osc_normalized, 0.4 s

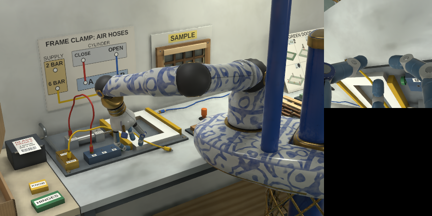R 402 199 908, -10 -38 -92, 98 10 -14, 36, tips 0 -26 147, 22 13 147, -23 13 147. Base. Camera -359 1292 1587, 47 -80 -38, -87 -50 -2

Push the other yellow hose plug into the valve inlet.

[-0.061, -0.521, -0.045, -0.162, 0.530, 0.426, 0.49, 0.000, 0.000, 0.000, 0.000, 0.000, 0.000, 0.000, 0.000, 0.000, 0.000, 0.000, 0.000]
